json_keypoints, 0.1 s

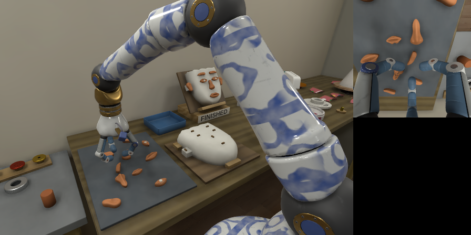R 563 102 48, 0 0 -100, 62 79 1, 33, tips 0 -25 133, 21 12 133, -21 12 133. Base. Camera 43 309 431, 68 -60 -42, -66 -75 1
{"arm": {"points": [562.2, 101.2, 168.0, 546.3, 80.8, 47.8, 579.2, 122.6, 48.2], "thumb": [0.0, -24.9, 132.8], "index": [21.3, 12.1, 132.9], "middle": [-21.2, 12.1, 132.9]}, "base": [0.0, 0.0, 0.000]}

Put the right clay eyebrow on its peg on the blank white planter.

{"arm": {"points": [561.8, 101.2, 166.5, 546.0, 80.7, 46.3, 579.2, 122.8, 46.7], "thumb": [0.0, -25.0, 133.0], "index": [21.6, 12.1, 133.1], "middle": [-21.5, 12.2, 133.1]}, "base": [0.0, -0.1, 0.000]}
